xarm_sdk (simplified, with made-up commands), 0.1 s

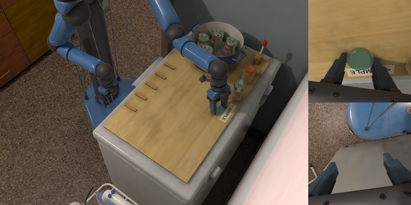R 174 -215 718, 0 0 -100, 0 100 0, 94. L 703 -43 878, 23 -8 -97, 34 94 0, 52. Base. Camera 921 -814 2000, -35 46 -82, 80 59 -1
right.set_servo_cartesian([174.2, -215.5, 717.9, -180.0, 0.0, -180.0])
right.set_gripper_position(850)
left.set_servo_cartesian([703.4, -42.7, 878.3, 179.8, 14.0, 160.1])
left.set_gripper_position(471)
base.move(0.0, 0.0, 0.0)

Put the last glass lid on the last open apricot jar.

right.set_servo_cartesian([174.1, -215.4, 718.1, -180.0, 0.0, -180.0])
left.set_servo_cartesian([703.6, -42.1, 884.0, 179.8, 14.0, 160.1])
left.set_gripper_position(381)
